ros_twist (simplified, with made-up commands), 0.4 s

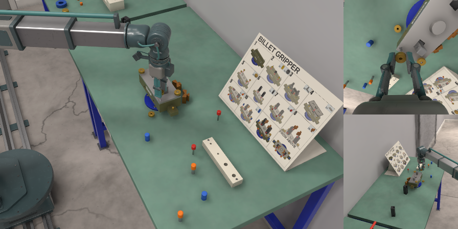R 677 -458 144, -1 -1 -100, 82 57 -1, 24. Base. Camera 273 -1321 1027, 32 61 -73, 89 -46 0

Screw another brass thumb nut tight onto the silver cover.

twist: {linear: {x: 0.000, y: 0.004, z: -0.022}, angular: {x: 0.00, y: 0.01, z: 0.01}}
gripper: {position: 0.014}
cmd_vel: {linear: {x: 0.000, y: 0.000}, angular: {z: 0.000}}
